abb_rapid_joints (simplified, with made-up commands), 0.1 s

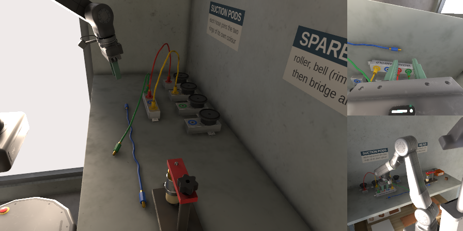R joints -25 27 96 -3 45 14, 522 134 137, 20 5 -98, -23 97 0, 35. Torso joints 464. Base. Camera 497 -794 483, 24 83 -50, 97 -25 6
MoveAbsJ [-25.1,27.1,95.8,-3.4,45.4,14.0], v10, fine, tool0;
g_MoveTo 35.0;
Set_torso [464.4];
Set_base [0.0,0.0,0.0];

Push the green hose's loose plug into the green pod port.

MoveAbsJ [-19.5,27.9,94.4,0.1,51.2,-1.3], v300, fine, tool0;
Set_base [0.2,0.0,0.0];
